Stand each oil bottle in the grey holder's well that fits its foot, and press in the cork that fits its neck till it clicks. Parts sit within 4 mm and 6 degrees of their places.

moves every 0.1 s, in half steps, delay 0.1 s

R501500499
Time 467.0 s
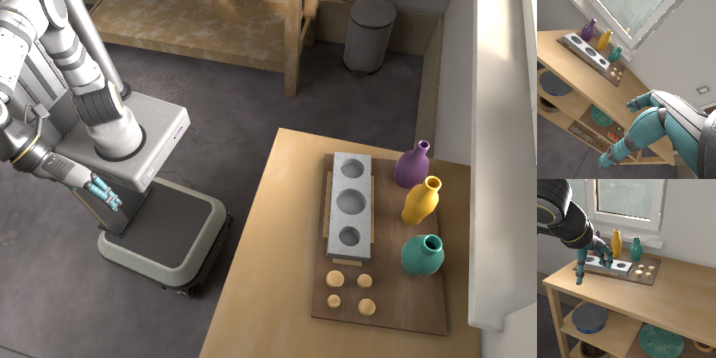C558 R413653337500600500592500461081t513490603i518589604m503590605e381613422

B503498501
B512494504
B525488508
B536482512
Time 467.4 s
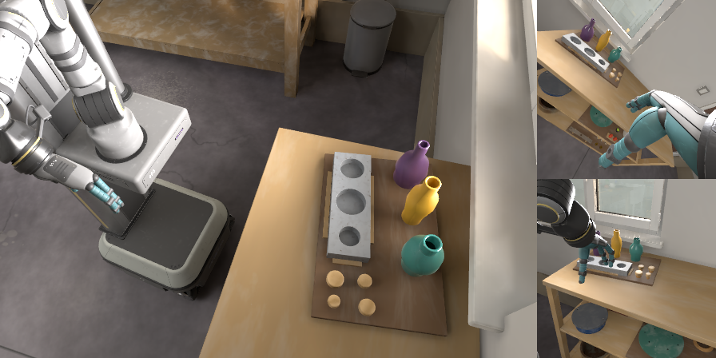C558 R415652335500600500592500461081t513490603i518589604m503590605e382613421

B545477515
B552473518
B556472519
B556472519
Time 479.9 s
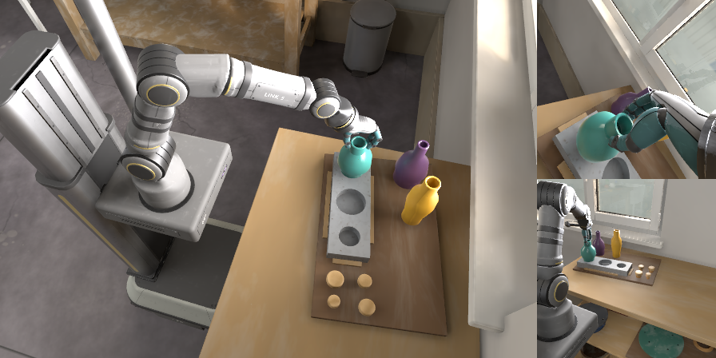C558 R549692393501600500599499510037t513514605i518564606m503563605e449618377

Rt500498500i500502500m500503500
Rt500493500i500508500m500508500
Ri500509500m500509500
R500498497i500505500m500505500
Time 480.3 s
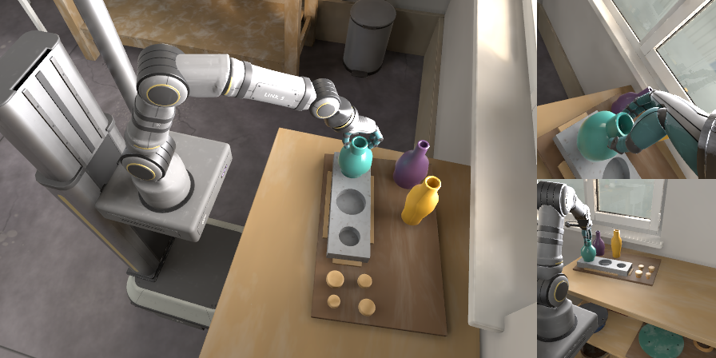C558 R549692393501600500599499510046t513510605i518569606m503569605e449618377

R500494497i500500499m500501500
R503476497501500499500i500498500m500499500
R513456496500502497500i500499500
R544442493502502496500
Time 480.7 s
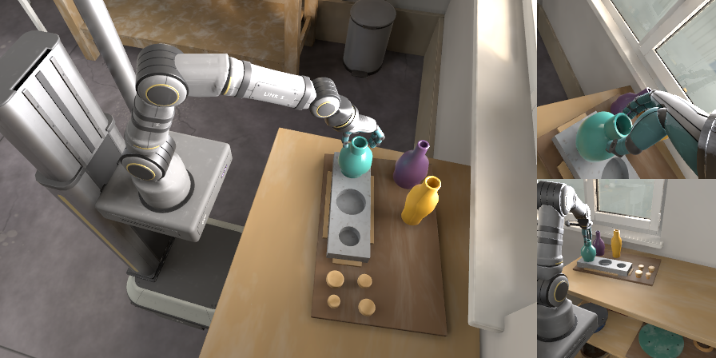C558 R549689392502600500599498510051t513507605i518571605m503571605e449618377

R580438490500504494500t500502500i500497500m500497500
R608450486502504493500i500498500m500499500
R624466486500504492500t501511499i500493499m500496499
R631484485500504492500t500504500i500498500m500497500
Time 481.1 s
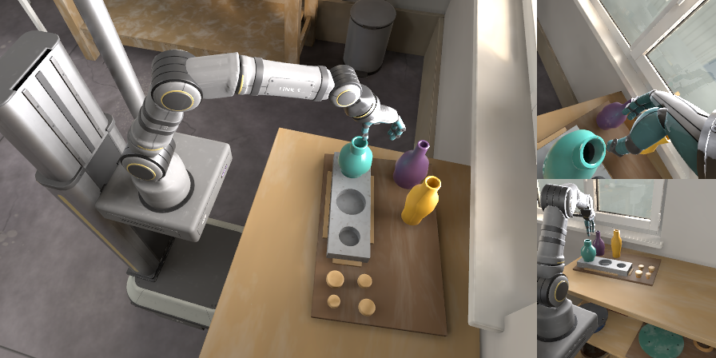C558 R564680391505600501600495508045t513511605i518567605m503569605e459623376

R632498486500504492500t500508499i500494499m500496499
R616508485500504492500t499498500i500501500m500499500
R590514489500504492500
R556512493
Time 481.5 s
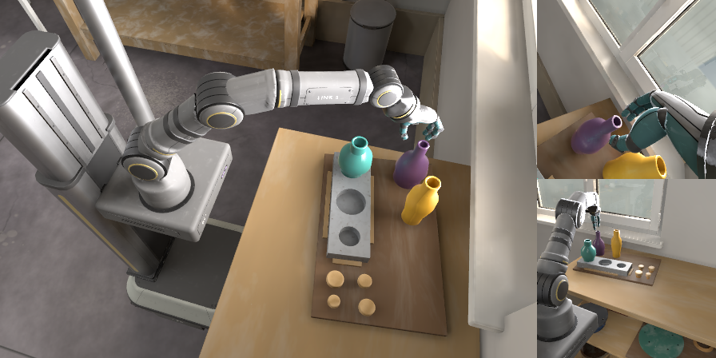C558 R583681389508600501599492506040t513514604i518566605m503566605e475638377

R529506496t500498500
hold
hold
hold
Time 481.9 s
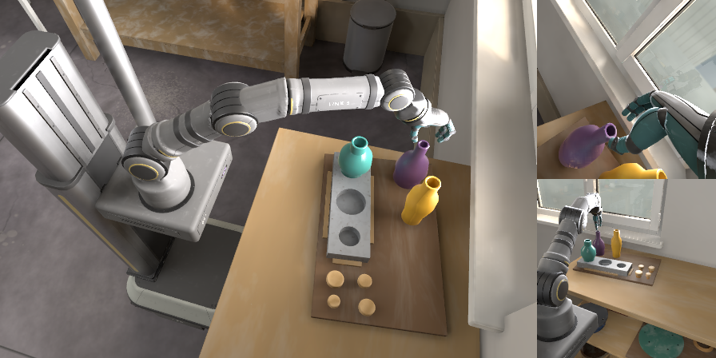C558 R587682389510599501599490506042t512512604i518566605m503567605e478642377

hold
R499524499t500503500i500498500m500499500
R497546500t501510499i500494500m500497500
R497554500t500505500i500496500m500496500
R499546499t500504500i500496500m500495500
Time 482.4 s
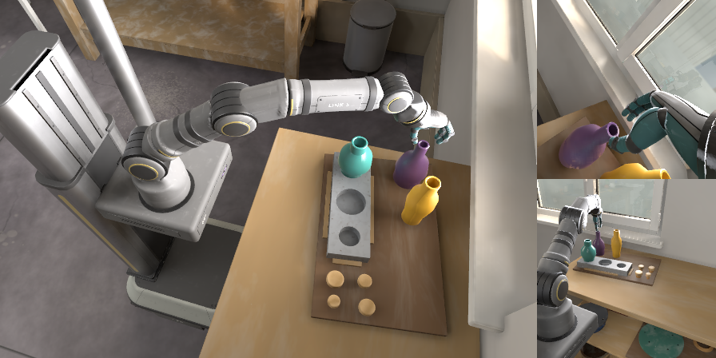C558 R587686389510599501599490506034t513517604i518563605m503565605e478641377

R499528499t500502500i500496500m500496500
Rt500503500m500496500
Rt500503500i500496500m500496500
Rt500503500i500496500m500496500
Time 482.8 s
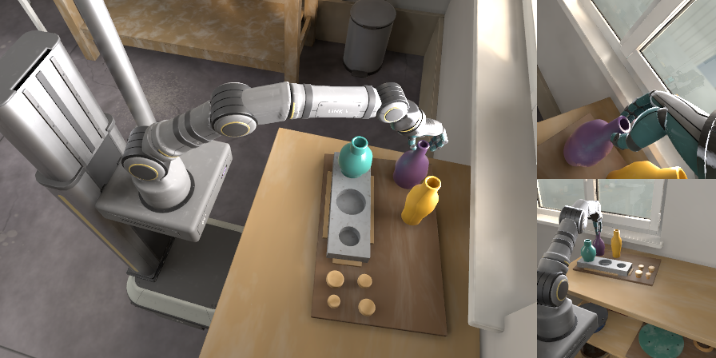C558 R586691389510599501599490506026t513520604i518559605m503559605e478641377

Rt500503500i500501500m500496500
Rt500498500m500496500
Rm500496500
Rt500506499i500496500m500499500
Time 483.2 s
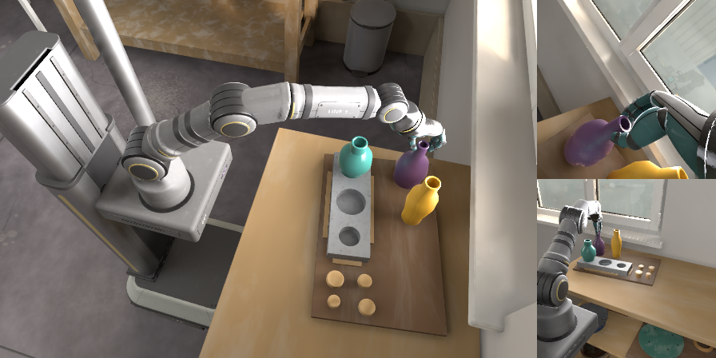C558 R586691389510599501599490505025t513519604i518559605m503555605e478641377

R499500499t501515496i500490498m500497498
Rt501513497i500492498
Rt501513497i500491498m501495498
Rt501515496i499490497
Rt501517495i499489497m500494498
Ri499488497m500493498
Rt502517495
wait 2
R497490497
R492476497500502497500
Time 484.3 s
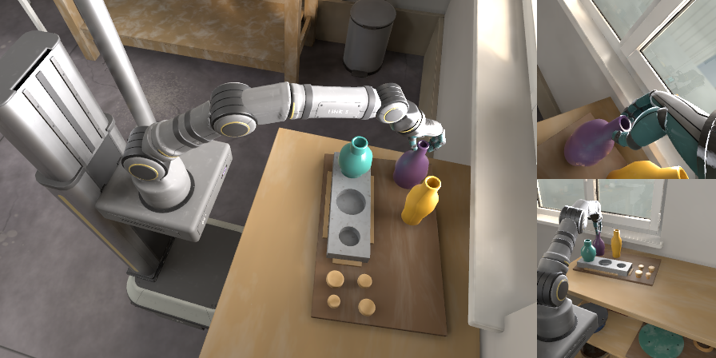C558 R586691389510599501599490506020t513523604i517557605m503554605e478641377

R479454492499504493500
R464432484501506489500t502521493i500487495
R441418473501506486500t502523492i500485495m500493497
R419416460499508484500t502526490i499484494m500492496
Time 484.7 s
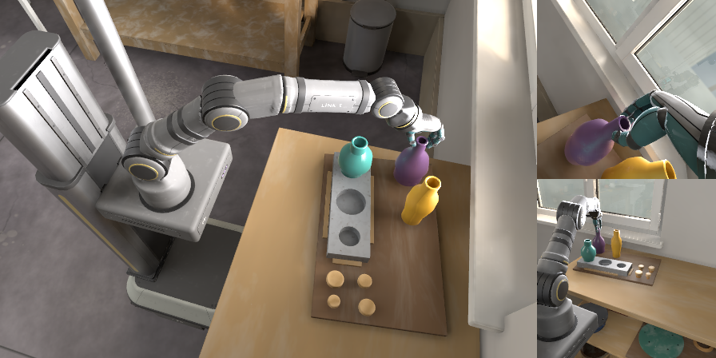C558 R582682387515599500599485503020t513523604i518556605m503554605e471633376

R399426448499508484500
R387440437499510484500m501492497
R379458431499510484500
R375476429499510484500
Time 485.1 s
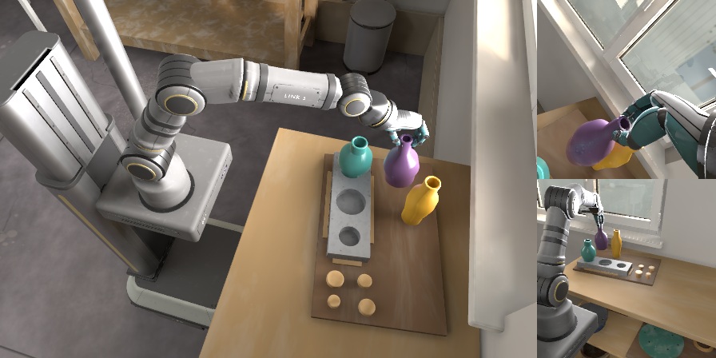C558 R566672378525597499597475498020t513523604i517556605m503554605e451619375

R375494435499510484500
R377512444499508484500
R389526460499508484500
R404534473498508486500
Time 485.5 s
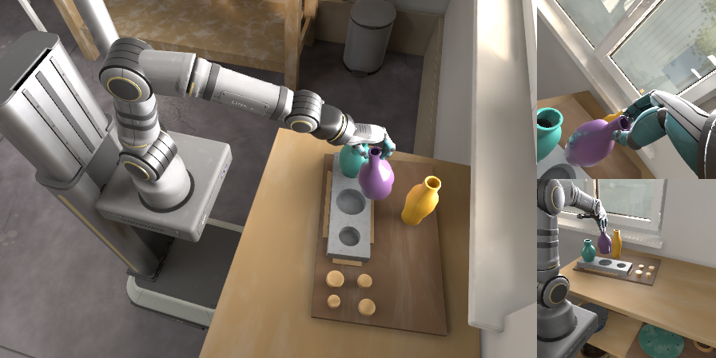C558 R547673369534594498594466494020t513523604i517557605m503554605e432614378

R427532485498508489500
R448528493
R469522495500504497500
hold
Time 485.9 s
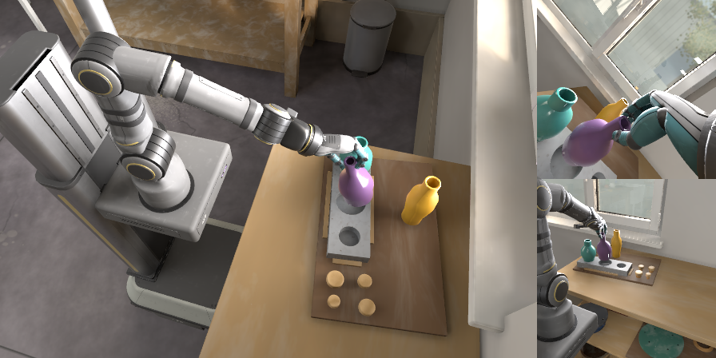C558 R537677368538592496592462491020t513523604i517557605m503554605e424613379

R495506497
hold
R499500499500500500500
hold
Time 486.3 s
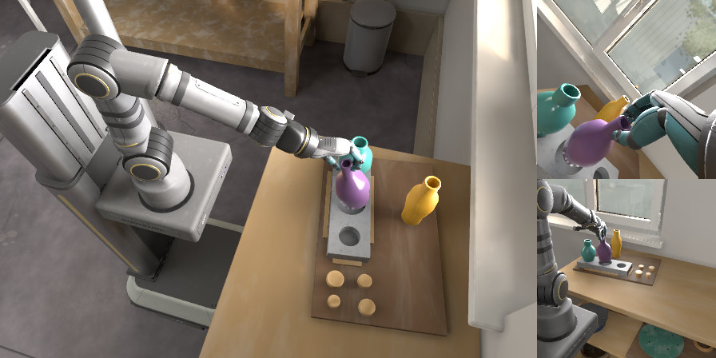C558 R536678368538593496592462491020t513523604i517557605m503554605e423613378

hold
hold
R499504499e499500484
R499514499e503502470
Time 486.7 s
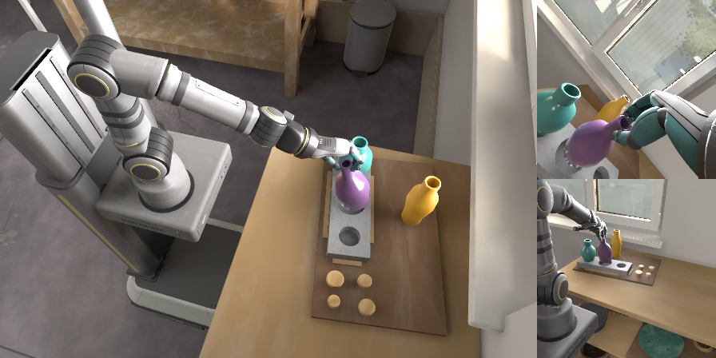C558 R536678368538593496592462491020t513523604i517557605m503554605e423613378

R499522499e505502463
R497524500e506504465
R496522498e506504471
R494520500e504502478
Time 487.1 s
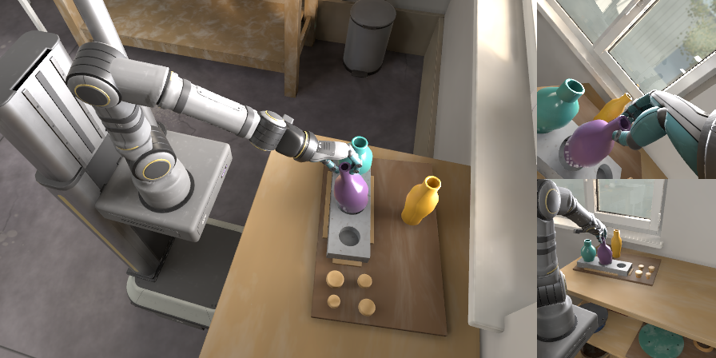C558 R536682368538593496592462491020t513523604i517557605m503554605e424613373

R496518498501500501500e506502489
R499512499501500504500e508500503
R506502497500500506500e513498526
R511498498500500508500e519498542
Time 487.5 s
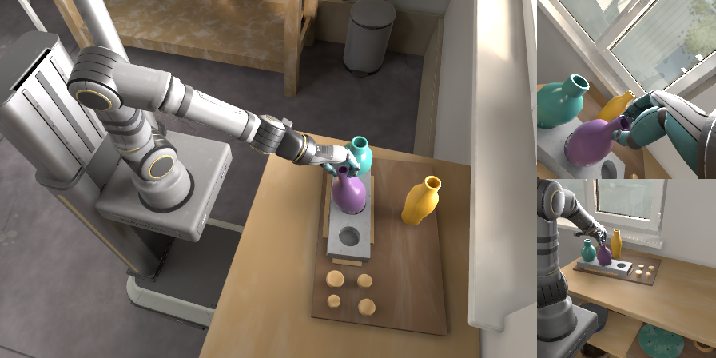C558 R535684368536593496593464491020t513523604i517557605m503554605e425613372

R514502498501500510500e526498544
R516506499502500511500e529500533
R516508499502500511500e529502520
R511504498502500509500e519502510
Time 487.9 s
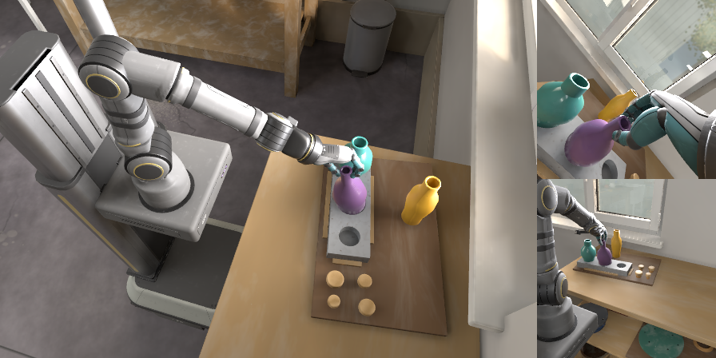C558 R538685368530595496595469491020t513523604i517557605m503554605e429613378

hold
hold
hold
hold
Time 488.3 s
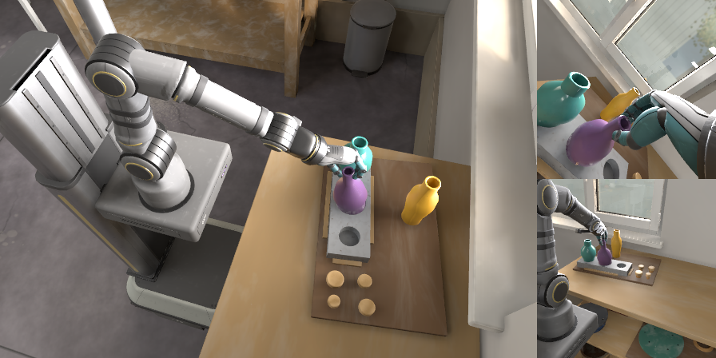C558 R538686368528596497595472490020t513523604i517557605m503554605e430613378

hold
R516500499502500511500
R531504496503500521500
R539508492503500527500
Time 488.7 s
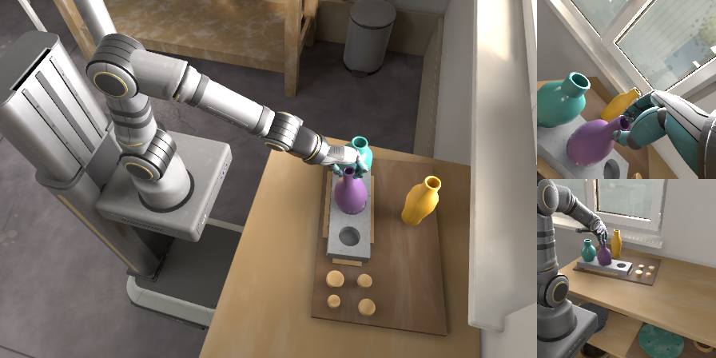C558 R540686368524597498597476491020t513523604i517557605m503554605e433614378

R535512491502502523500t502523492i500485495m500493497e552512477
R523510493501502516500t501511497i500493498m500497499
Rt500499500i500501500m501500500
R506502497m500501500
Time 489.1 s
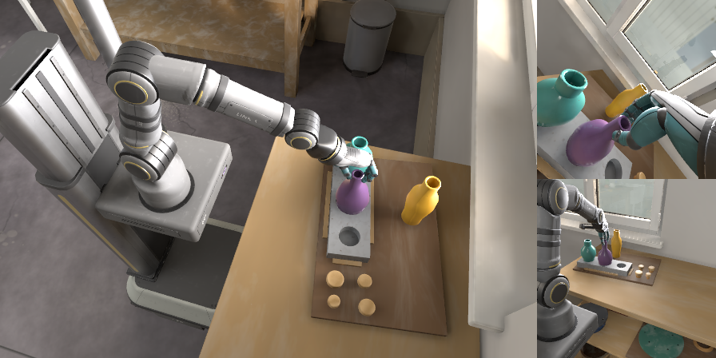C558 R544688367513599499599487490021t513523604i517557605m503555605e439615375

Rt500498500i500501500m500501500
Rt500498500i500502500m500502500
Rt500496500i500503500m500504500
Rt500493500i500508500m500509499
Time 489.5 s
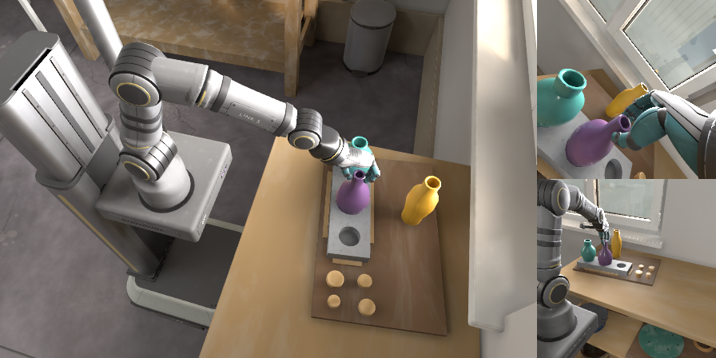C558 R545688367513599499599487490027t513519604i517561605m503558605e440615375

hold
Ri501503500m500505500
R502496493t500497500i501501500m500503500
R504484475501500501500t500494500i501504500m500506500
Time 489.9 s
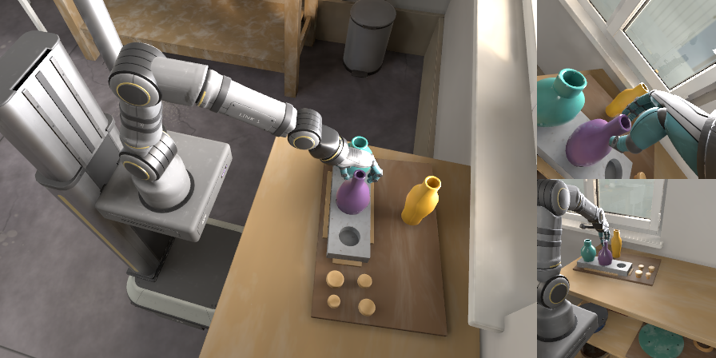C558 R544688367513599499599487490039t513514604i517567605m503565605e440615375

R519468456t500494500i500504500m500505500
R550454445
R585446445500502503500
R615450461
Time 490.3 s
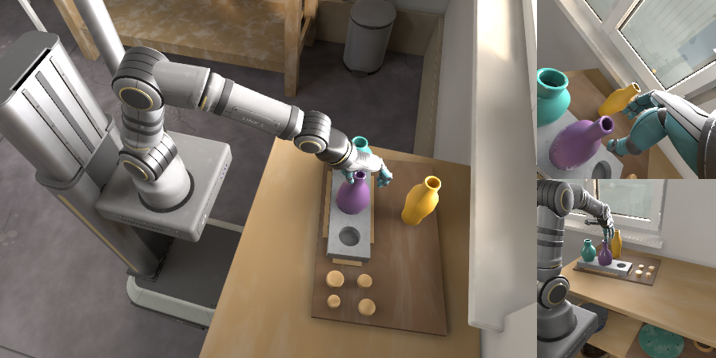C558 R551682359512599499599488490050t512508604i518570605m503570605e445617371

R633458480
R642470497500502500500
R640480506500502500500
R618494509
